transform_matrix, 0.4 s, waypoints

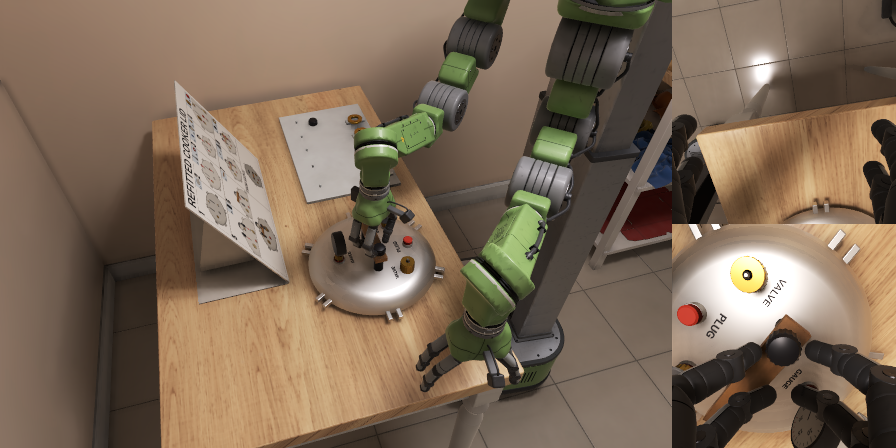R 443 198 893, 0 0 -100, 69 72 0, 32, tips 18 -24 146, 18 24 146, -18 13 143, -18 -14 143. L 356 552 938, 0 -1 -100, 100 -8 0, 126, tips 18 74 147, 18 -74 147, -18 -74 147, -18 74 147. Base. Camera 613 937 1730, -8 -69 -72, -99 15 -3
right matrix: -0.720 0.694 0.002 0.443 0.694 0.720 0.000 0.198 -0.001 0.001 -1.000 0.893; gripper: 0.032; thumb: 0.018 -0.024 0.146; index: 0.018 0.024 0.146; middle: -0.018 0.013 0.143; ring: -0.018 -0.014 0.143
left matrix: 0.084 0.996 -0.002 0.356 0.996 -0.084 -0.006 0.552 -0.007 -0.001 -1.000 0.938; gripper: 0.126; thumb: 0.018 0.074 0.147; index: 0.018 -0.074 0.147; middle: -0.018 -0.074 0.147; ring: -0.018 0.074 0.147
base: 0.000 0.000 0.000

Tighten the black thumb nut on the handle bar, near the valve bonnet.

right matrix: -0.995 -0.101 -0.001 0.448 -0.101 0.995 -0.002 0.212 0.001 -0.001 -1.000 0.894; gripper: 0.034; thumb: 0.018 -0.025 0.146; index: 0.018 0.025 0.146; middle: -0.018 0.024 0.146; ring: -0.018 -0.024 0.146
left matrix: 0.084 0.996 -0.002 0.356 0.996 -0.084 -0.006 0.552 -0.006 -0.001 -1.000 0.938
